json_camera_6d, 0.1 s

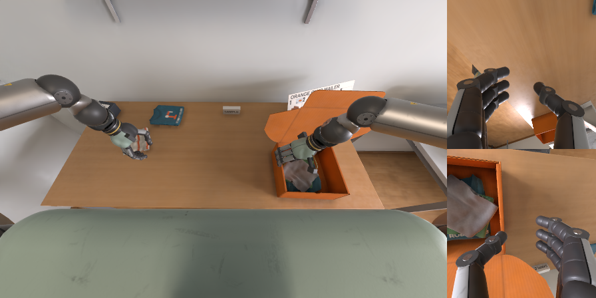R 265 44 632, -26 42 87, -96 -4 -27, 46, tips 0 -33 145, 23 31 147, 0 31 147, -23 31 146. L -335 -4 633, 20 44 88, 48 -82 30, 39, tips 0 29 145, 23 -28 147, 0 -28 147, -23 -28 147. Base. Head 0 60. Camera 1622, 0 -49 -87
{"right": {"position": [0.265, 0.044, 0.632], "rotation": [0.076, 0.906, -0.416, -0.962, -0.043, -0.270], "gripper": 0.046, "thumb": [0.000, -0.033, 0.145], "index": [0.023, 0.031, 0.147], "middle": [0.000, 0.031, 0.147], "ring": [-0.023, 0.031, 0.146]}, "left": {"position": [-0.335, -0.004, 0.633], "rotation": [-0.852, -0.360, 0.379, 0.481, -0.824, 0.299], "gripper": 0.039, "thumb": [0.000, 0.029, 0.145], "index": [0.023, -0.028, 0.147], "middle": [0.000, -0.028, 0.147], "ring": [-0.023, -0.028, 0.147]}, "base": [0.000, 0.000, 0.000], "head": [0.001, 1.051]}

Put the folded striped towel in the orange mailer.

{"right": {"position": [0.225, 0.044, 0.631], "rotation": [0.113, 0.925, -0.362, -0.939, -0.019, -0.342], "gripper": 0.048, "thumb": [0.000, -0.033, 0.145], "index": [0.023, 0.032, 0.147], "middle": [0.000, 0.032, 0.147], "ring": [-0.023, 0.032, 0.146]}, "left": {"position": [-0.335, -0.004, 0.633], "rotation": [-0.852, -0.360, 0.380, 0.481, -0.824, 0.299], "gripper": 0.039, "thumb": [0.000, 0.028, 0.145], "index": [0.023, -0.028, 0.147], "middle": [0.000, -0.028, 0.147], "ring": [-0.023, -0.028, 0.147]}, "base": [0.000, 0.000, 0.000], "head": [0.001, 1.051]}
